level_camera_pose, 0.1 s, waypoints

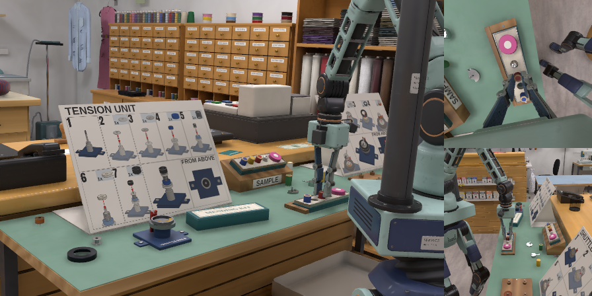R 296 363 1361, -1 100 0, 68 0 -73, 18. Base. Camera 410, 1 19 98, 100 -5 0
R574591590499600500568500427018 B500500500

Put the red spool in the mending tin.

R574591590500600500568501427031
